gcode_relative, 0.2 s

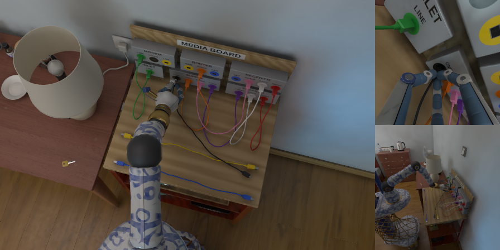R 743 30 844, 90 -12 -42, 9 -88 46, 4, tips 0 -10 145, 5 4 143, -12 6 146. Base. Camera 92 -105 2248, 33 4 -94, 12 -99 0

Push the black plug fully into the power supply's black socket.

G91 G1 X0.9 Y-0.3 Z-0.4 A0.0 B0.0 C0.0 S0.0
M100 (base) -0.3 0.1 0.0
